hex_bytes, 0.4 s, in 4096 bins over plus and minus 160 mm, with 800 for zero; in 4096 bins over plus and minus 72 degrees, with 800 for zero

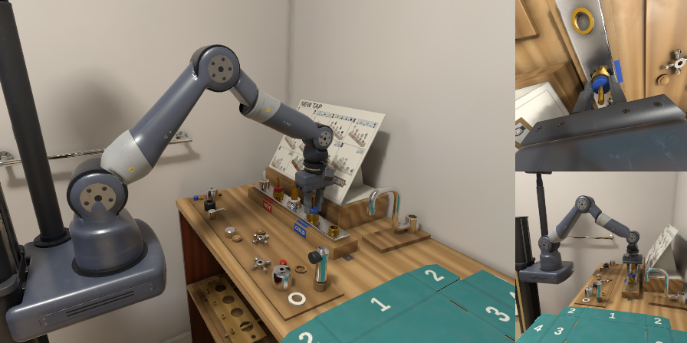R 164 428 866, 0 100 0, -86 0 -51, 30. Base. Camera 510, 0 34 94, 100 1 0

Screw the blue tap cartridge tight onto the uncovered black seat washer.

7F77FD8047F4802D78FD0800800800
